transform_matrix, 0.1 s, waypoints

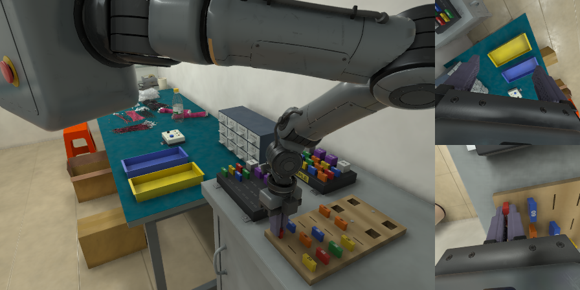R 287 -346 40, 0 0 -100, 91 -42 0, 9. L 320 184 415, 0 0 -100, -42 91 0, 94. Base. Camera -226 -577 550, 69 57 -44, 62 -78 -3
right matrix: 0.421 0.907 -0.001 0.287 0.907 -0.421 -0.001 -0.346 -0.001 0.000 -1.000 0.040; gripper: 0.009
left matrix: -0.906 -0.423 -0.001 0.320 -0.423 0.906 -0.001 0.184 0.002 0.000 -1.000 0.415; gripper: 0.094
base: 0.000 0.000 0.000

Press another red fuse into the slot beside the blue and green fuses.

right matrix: 0.433 0.901 0.002 0.287 0.901 -0.433 0.004 -0.345 0.005 0.000 -1.000 0.055; gripper: 0.000
left matrix: -0.907 -0.421 0.001 0.321 -0.421 0.907 0.001 0.184 -0.002 0.000 -1.000 0.415
